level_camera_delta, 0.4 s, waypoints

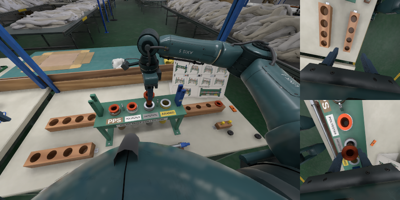R -4 317 324, 0 100 0, -16 0 99, 48. L -472 285 132, 0 100 1, 16 1 -99, 70. Base. Head -10 48. Camera 616, 0 75 67, 100 0 0

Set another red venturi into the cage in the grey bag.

R500514501500500500494 L500500500 B500500500
